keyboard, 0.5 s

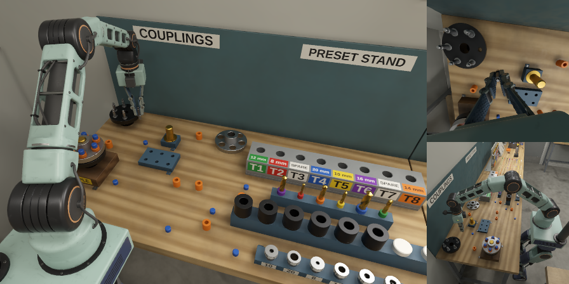R -302 674 974, 0 100 -1, 100 0 9, 10. Base. Camera 797, 0 66 75, 100 1 0

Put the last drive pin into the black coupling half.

> a38 f14 w61 x10
